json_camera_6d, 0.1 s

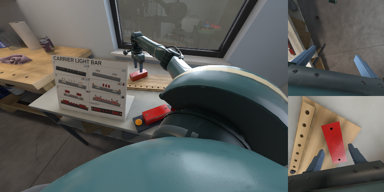R -43 -211 740, 0 70 71, -55 -60 58, 67. L -498 117 149, 0 70 72, -62 56 -55, 110. Base. Head -52 46. Camera 473, 0 -70 -72
{"right": {"position": [-0.043, -0.211, 0.740], "rotation": [-0.835, 0.392, -0.386, -0.550, -0.597, 0.584], "gripper": 0.067}, "left": {"position": [-0.498, 0.117, 0.149], "rotation": [0.783, 0.446, -0.434, -0.622, 0.562, -0.545], "gripper": 0.110}, "base": [0.000, 0.000, 0.000], "head": [-0.899, 0.800]}

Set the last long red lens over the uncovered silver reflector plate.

{"right": {"position": [-0.043, -0.205, 0.746], "rotation": [-0.835, 0.392, -0.386, -0.550, -0.597, 0.584], "gripper": 0.067}, "left": {"position": [-0.499, 0.117, 0.149], "rotation": [0.783, 0.446, -0.434, -0.622, 0.562, -0.545], "gripper": 0.110}, "base": [0.000, 0.000, 0.000], "head": [-0.899, 0.800]}
